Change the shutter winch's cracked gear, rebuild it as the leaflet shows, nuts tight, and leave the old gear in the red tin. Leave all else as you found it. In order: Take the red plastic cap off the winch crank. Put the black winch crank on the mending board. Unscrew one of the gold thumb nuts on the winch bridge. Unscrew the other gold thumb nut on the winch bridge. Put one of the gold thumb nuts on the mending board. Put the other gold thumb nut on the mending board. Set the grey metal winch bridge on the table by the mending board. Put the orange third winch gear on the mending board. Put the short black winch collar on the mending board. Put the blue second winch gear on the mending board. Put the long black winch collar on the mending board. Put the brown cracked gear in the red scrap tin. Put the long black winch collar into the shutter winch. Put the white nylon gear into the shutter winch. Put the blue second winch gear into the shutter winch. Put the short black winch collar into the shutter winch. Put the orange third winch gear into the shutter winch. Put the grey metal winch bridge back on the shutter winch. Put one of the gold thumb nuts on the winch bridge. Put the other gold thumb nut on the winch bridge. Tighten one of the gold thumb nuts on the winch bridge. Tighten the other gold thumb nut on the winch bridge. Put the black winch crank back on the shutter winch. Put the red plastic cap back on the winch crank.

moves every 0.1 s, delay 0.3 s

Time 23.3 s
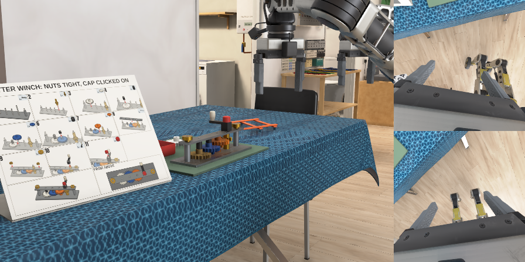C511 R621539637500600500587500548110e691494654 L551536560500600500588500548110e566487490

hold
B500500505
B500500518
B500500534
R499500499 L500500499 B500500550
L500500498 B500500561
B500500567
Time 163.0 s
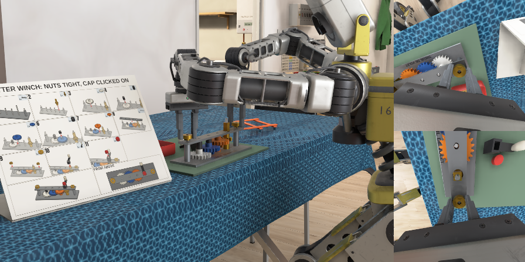C511 R531573650500600500411500545027e582507699 L493573598501600499406500466029e505528529

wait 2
R500501500500477500514 L500501500500476500512
R500501500500453500500 L500502500500453500500
R500501500500444500500 L501502501500444500500e500499500
R500500500500443500500 L501500501500443500500
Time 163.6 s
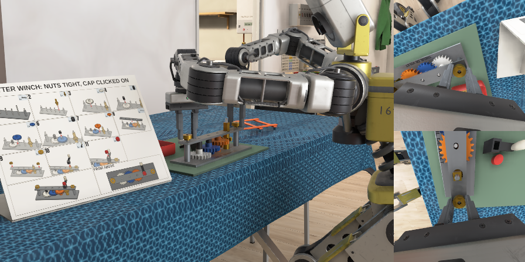C511 R531573650500600500406500534040e582507699 L493573598501600499411500454034e505528529

R500500500500443500500 L500499500500443500500e501496497
R500500501500443500500 L499500500500443500500
R500500500500443500500 L500500500500443500500
R500500500500443500500e498505501 L500500500500443500500e501496498
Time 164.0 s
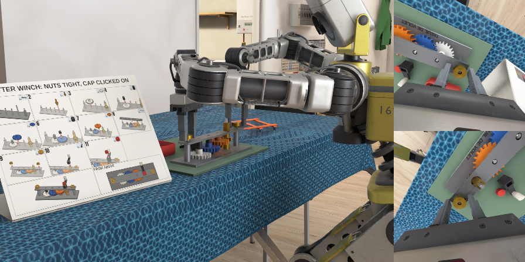C511 R531573650500600500412500453041e582512701 L493573598502600500474500404041e505527528

R500500500500443500500 L500500500500443500500
R500500500500443500500 L500499500500443500500
R500501500500443500500 L500500500500443500500
R500500500500443500500 L499500500500443500500e501495499
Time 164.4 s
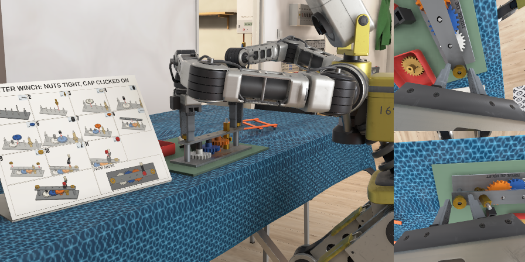C511 R531573650500600500476500403041e581515701 L493573598501600501554500416041e506526528

R500500500500443500500e499504500 L500500500500443500500
R500500500500443500500 L500500500500443500500
R500499500500443500500 L500500500500443500500
R500500500500443500500 L499500500500443500500e501494499
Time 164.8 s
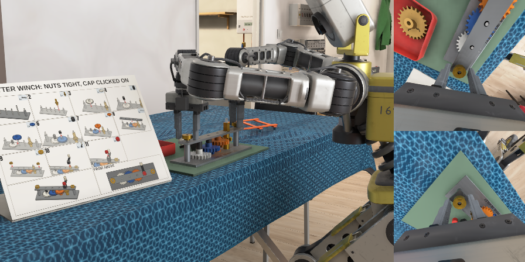C511 R531573650500600500556500417041e581518702 L493573598500600501599500484041e506524527

R500500500500443500500 L500500500500443500500
R500500500500444500500 L500500500500443500500
R500500500500444500500e499504500 L500500500500443500500
R500500500500443500500 L500500500500443500500
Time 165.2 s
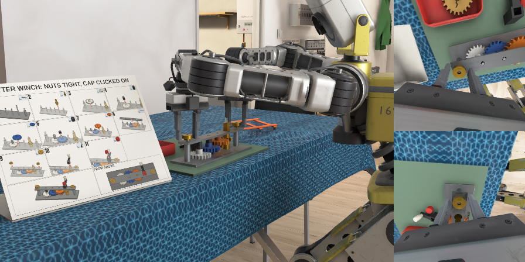C511 R531573650500600501599500486041e580520702 L492573598499600501578501563041e506522527

R500500500500443500500 L500500500500443500500e501494501
R500500500500443500500 L500500500500443500500
R500500500500443500500 L500499500501443500500
R499500500500443500500e499503500 L500500499501443500500
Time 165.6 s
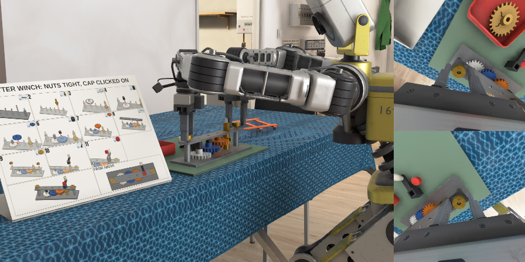C511 R531573650499600500577500564041e580523702 L493573598499600499506501600041e506521528

R500500500500443500500 L500500499500443500500
R500500500500443500500 L500500500500443500500e501494502
R500500500500443500500 L500500501500444500500
R500500500500451500460 L500499500500451500460
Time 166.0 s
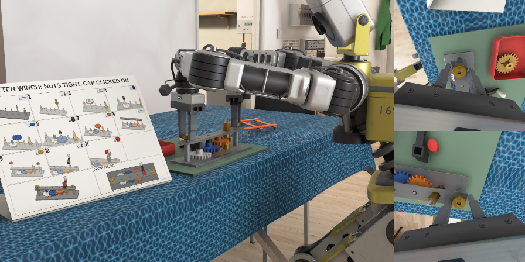C511 R531573650499600500504500600041e580524703 L493573598499600499430500571041e507520528

R500500500501489500500 L500500500500489500500
R500500500501531500500e500494499 L500500500500531500500e500501500
R499500500500553500500 L500500500500553500500
R499500500500557500500 L500500500500557500500
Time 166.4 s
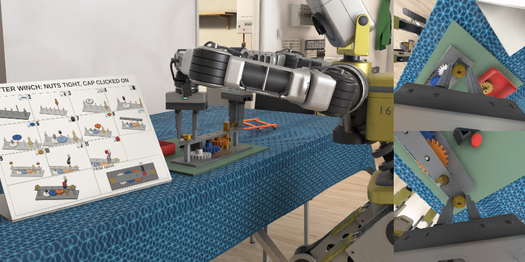C511 R531573650500600500450500586028e579526703 L493573598500600499402500522028e507518528

R499500500500557500500 L500500500500557500500e499504499
R499500501500557500500 L500500500500557500500
R499500501500558500500 L500500501500557500500
R499500501500558500500e501493499 L500500501500557500500e500502498
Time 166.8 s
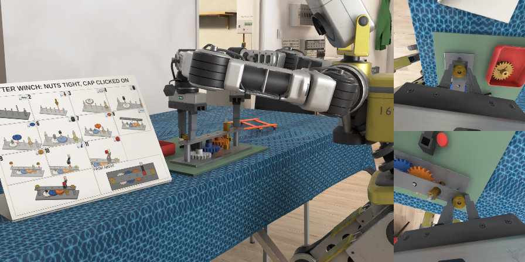C511 R531573650500600500527500596027e580524702 L493573598499600499448500585028e507520528

R500500501500557500500 L500500501500557500500
R500500501500557500500 L500500501500558500500
R500500501501557500500 L500500501500558500500
R500500501501557500500 L500500501500557500500e500502498
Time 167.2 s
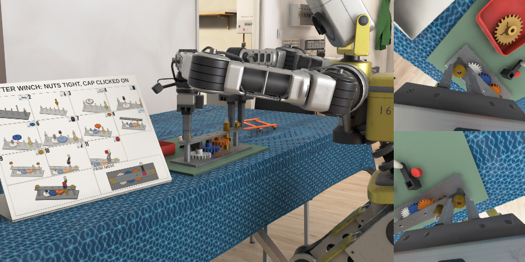C511 R531573650500600500590500544027e580522702 L493573598499600500528500596028e506521527

R500500501500557500500 L500500501500557500500
R500500501500557500500e502491499 L500500501500557500500
R501500501500557500500 L500500501500557500500
R501500501500557500500 L500500501500557500500
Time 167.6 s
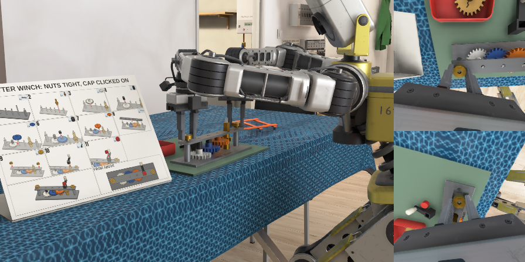C511 R530573650500600500593500463027e580520702 L493573598499600501591500543028e506523527

R501500501500557500500 L500500501500557500500e500501500
R501500501500557499500 L500500501500557500500
R501500501500557499500 L500500501500557500500
R501500500500557500500e502491499 L500500501500557500500
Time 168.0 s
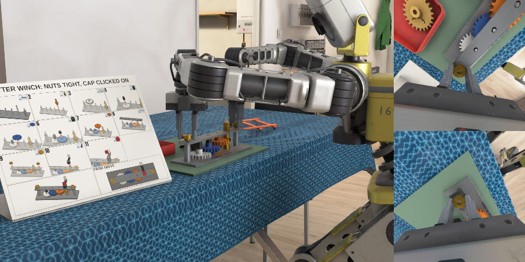C511 R530573650500600500535500406027e581517702 L493573598501600501592500461028e506525527

R501500500500557500500 L501500501500557500500
R501500500500557500500 L501500501500557500500
R501501500500557500500 L501500501500557500500e500501500
R501501500500557500500 L501500501500557500500
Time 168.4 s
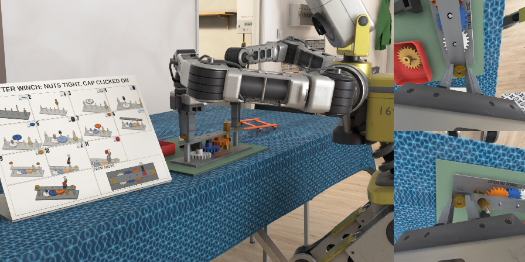C511 R530573650500600500454500411027e581514701 L493573598501600500533500406028e506526528

R501501500500557500500e502489497 L501500501500557500500
R501501500500557500500 L501501500500557500500
R500501500500557500500 L500501500500558500500
R500501500500553500500 L500501500500554500500e500500500
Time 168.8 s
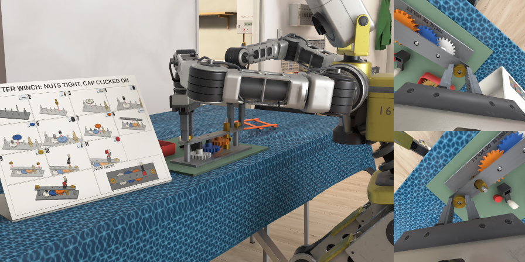C511 R531573650500600500403500475027e582511700 L493573598501600499453500412028e505527528

R500500500500534500500 L500500500500534500500
hold
R500500500500502500500 L500500500500502500500
hold
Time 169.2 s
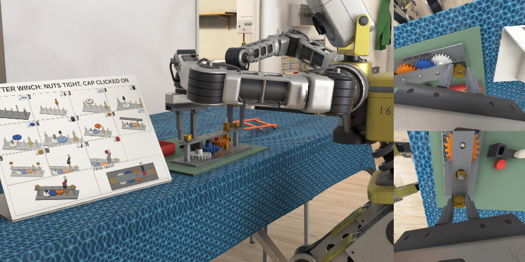C511 R531573650500600500410500543027e582507699 L493573598501600499407500464028e505528529

R500500500500496500514 L500500500500496500513
R500500500500477500500 L500500500500477500500
R500500500500456500500 L501500500500456500500
R500500500500445500500 L500500500500445500500
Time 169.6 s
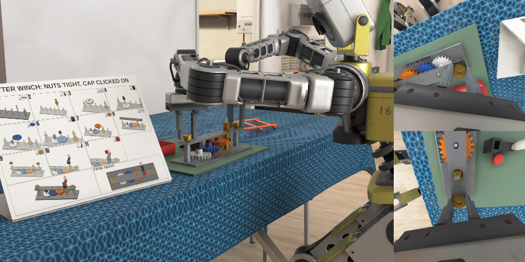C511 R531573650500600500410500543041e582507699 L493573598501600499407500464037e505528529

R500500500500443500500 L500500500500443500500e501495498
R500500500500443500500e499506502 L500500500500443500500
R500500500500443500500 L500500501500443500500
R500500500500443500500 L500500500500443500500
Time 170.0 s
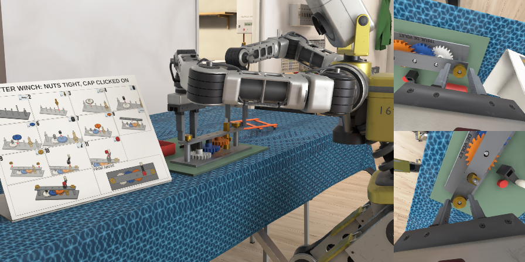C511 R531573650500600500404500472041e582511700 L493573598501600500454500411041e505527528

R500501500500443500500 L500501500500443500500
R500500500500444500500 L500500500500443500500
R500500500500443500500e499505501 L500500500500443500500e501496499
R500500500500443500500 L499500500500443500500
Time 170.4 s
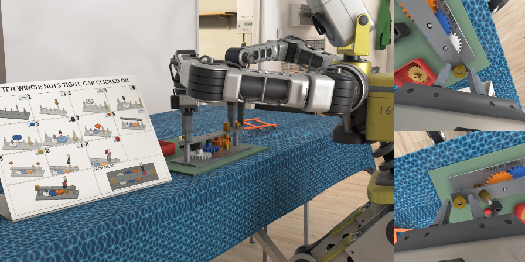C511 R531573650500600500456500410041e581515701 L493573598501600501535500406041e506526528

R500500500500443500500 L500500500500443500500
R500500500500443500500 L500500500500443500500e501495498
R499500500500443500500 L500500500500443500500
R500500500500443500500 L499499500500443500500
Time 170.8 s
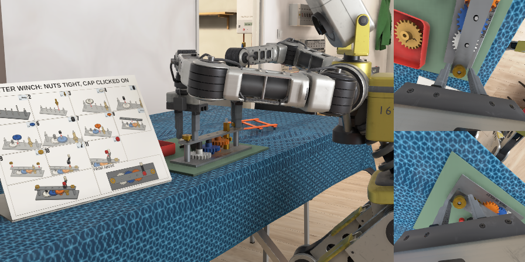C511 R531573650500600500537500407041e581517702 L493573598500600501593500464041e506525527

R500501500500443500500e499504500 L499500500500443500500
R500500500500443500500 L500500500500443500500
R500499500500443500500 L500500500501443500500e501494500
R500500500500443500500 L500500500500443500500
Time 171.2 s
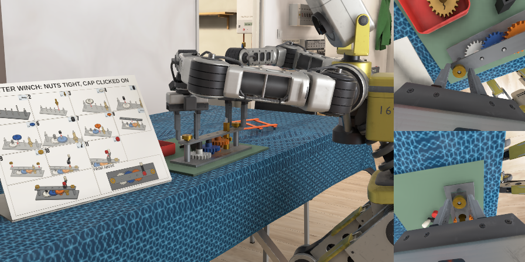C511 R531573650500600500594500466041e580520702 L492573598499600501589500545041e506524527

R500501500500443500500 L500500500500443500500
R500500500500443500500 L500500500500443500500
R500500500500444500500e499502500 L500500500500443500500e501494501
R500500500500444500500 L500500500500443500500
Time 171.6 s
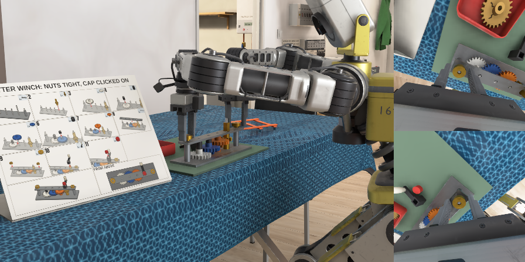C511 R531573650499600500588500547041e580522702 L493573598499600500526500596041e506522528

R500500500500443500500 L500500500501443500500
R500500500500443500500 L500500499500444500500
R500500500500443500500 L500500499500444500500e501495501
R500500500500443500500 L500500500500443500500
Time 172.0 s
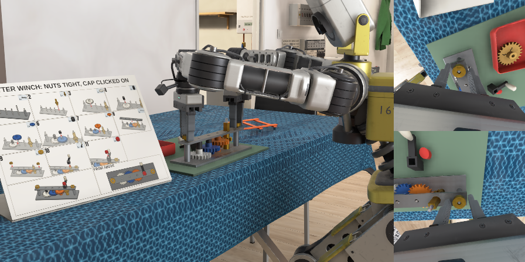C511 R531573650499600500525500597041e580524703 L492573598499600499446500584041e507520528

R500500500501451500460e500500500 L501500501500450500460
R500500500501489500500 L500500501500489500500
R500500500500531500500 L500500500500532500500e500500499
R500500500500553500500 L500500500500553500500
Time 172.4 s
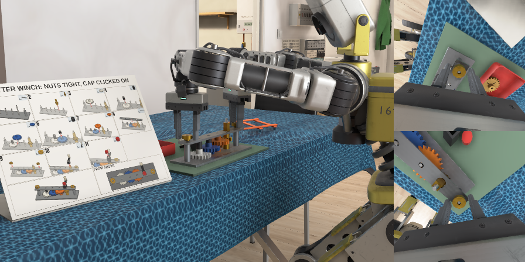C511 R531573650500600500448500586041e579526703 L493573598500600498402501520033e507519528

R500500500500557500500 L500500500500557500500
R500500500500557500500 L500500500500557500500
R500500500500557500500 L499500500500557500500e500502498
R500500500500557500500 L499500500500557500500
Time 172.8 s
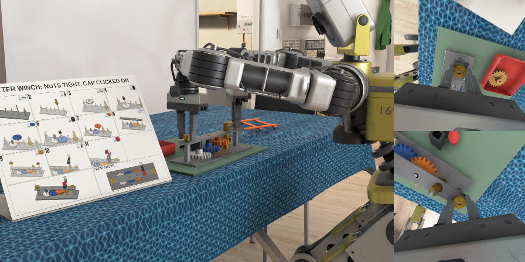C511 R531573650499600500506500600028e580524703 L493573598499600499432501573027e507520528

R500500501500557500500e501492499 L499500500500557500500
R500500501500557500500 L499500501500557500500
R500500501500557500500 L499500501500557500500
R500500501500557500500 L500500501500557500500e500502499
